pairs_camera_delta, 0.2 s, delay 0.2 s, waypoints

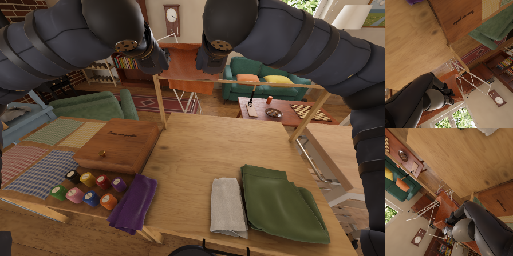R 65 -238 381, 0 -78 62, 1 62 78, 0, tips 15 40 125, 22 52 126, 4 50 125, -13 49 122, -27 49 109. L -119 -237 380, 0 -78 62, 0 -62 -78, 0, tips 14 -44 125, 22 -54 127, 2 -53 127, -13 -48 122, -28 -49 109. Base. Head 0 41. Camera 1437, 0 -75 -66

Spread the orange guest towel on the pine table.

R: position x=+0 y=+1 z=+0 rotation rx=+0.5 ry=+0.0 rz=+0.2 thumb thumb_x=+5 thumb_y=+39 thumb_z=-22 index index_x=-4 index_y=-24 index_z=-11 middle middle_x=+1 middle_y=-10 middle_z=-5 ring ring_x=+1 ring_y=-1 ring_z=+0 little little_x=+0 little_y=+0 little_z=+0 | L: position x=+0 y=+1 z=+0 rotation rx=+0.1 ry=+0.0 rz=+0.0 thumb thumb_x=+6 thumb_y=-41 thumb_z=-21 index index_x=-4 index_y=+24 index_z=-11 middle middle_x=+3 middle_y=+14 middle_z=-8 ring ring_x=+0 ring_y=+0 ring_z=+0 little little_x=+0 little_y=+0 little_z=+0 | base forward=-8 left=+0 turn_left=+0.2
